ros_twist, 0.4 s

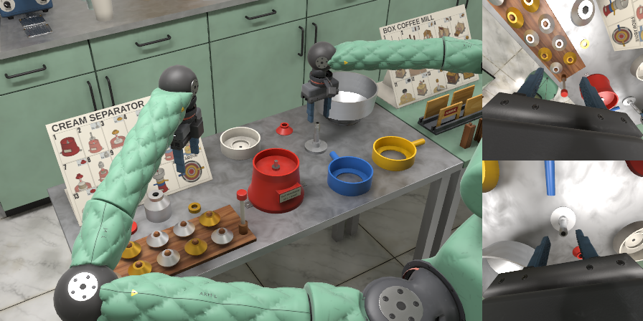R 849 -146 127, 0 0 -100, 0 100 0, 50. L 684 372 261, 0 -1 -100, 65 -76 0, 71. Base. Camera -320 736 1046, 71 -36 -60, -48 -88 -3

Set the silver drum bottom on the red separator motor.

right_twist: {linear: {x: -0.002, y: 0.002, z: -0.015}, angular: {x: 0.00, y: 0.00, z: 0.00}}
right_gripper: {position: 0.050}
left_twist: {linear: {x: 0.002, y: -0.008, z: -0.003}, angular: {x: 0.02, y: 0.01, z: 0.00}}
left_gripper: {position: 0.071}
cmd_vel: {linear: {x: 0.000, y: 0.000}, angular: {z: 0.000}}
